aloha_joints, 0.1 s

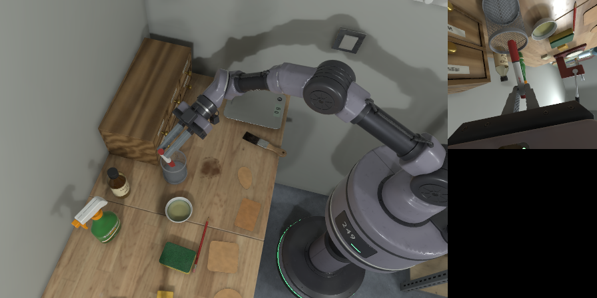R joints 62 66 62 58 81 32, 546 -464 199, 91 26 -34, -27 96 0, 15. Torso joints 220. Camera 699 5 1069, -30 -39 -87, -85 52 6
[1.086, 1.160, 1.083, 1.011, 1.419, 0.558, 0.14, 0.220]

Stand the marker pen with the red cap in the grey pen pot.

[1.098, 1.219, 1.067, 1.020, 1.419, 0.511, 0.00, 0.220]
